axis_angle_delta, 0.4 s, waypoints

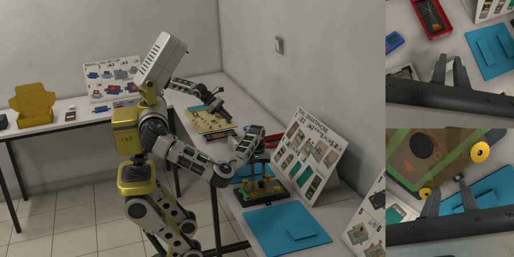R 476 -119 835, 0 0 -100, -95 31 0, 35. L 425 277 948, 63 -33 -70, -47 -88 0, 14. Base. Camera 119 -1704 1835, 5 91 -42, 99 -10 -10

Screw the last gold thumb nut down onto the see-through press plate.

right position: 2.8 0.6 0.0; rotation: 0.60 -0.70 0.38 0.4; gripper: 3.6
left position: 0.0 0.0 0.0
base: 0.0 0.0 0.0
